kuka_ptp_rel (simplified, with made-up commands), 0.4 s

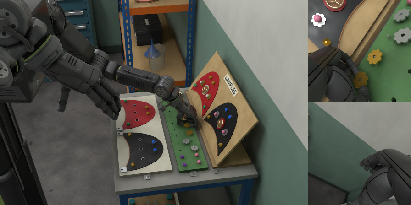R joints 37 122 -8 118 116 -70 20, 365 -389 546, 0 0 -100, 100 0 0, 81, tips 13 -10 103, 18 89 104, 3 90 105, -11 90 102, -24 88 86. L joints 23 20 -29 72 22 -48 10, 577 192 -1, 0 0 -100, -98 20 0, 13, tips 14 -21 90, 15 -55 91, 5 -36 62, -8 -34 55, -18 -33 49. Torso joints 904. Base. Camera 517 -872 923, -5 80 -60, 100 5 -2

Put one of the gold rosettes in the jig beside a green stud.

R: PTP_REL {A1 0.05, A2 0.01, A3 -0.02, A4 0.02, A5 0.01, A6 -0.01, A7 0.00}
L: PTP_REL {A1 -0.11, A2 0.43, A3 0.21, A4 1.69, A5 0.02, A6 -1.38, A7 0.36}
L: GRIP(0.0)
L: SET_thumb({thumb_x 0.0, thumb_y -1.3, thumb_z -0.5})
L: SET_index({index_x 0.0, index_y 2.1, index_z -0.5})
L: SET_middle({middle_x 0.0, middle_y -0.1, middle_z -2.8})
L: SET_ring({ring_x 0.0, ring_y 0.0, ring_z -1.2})
L: SET_little({little_x 0.5, little_y 0.0, little_z -2.0})
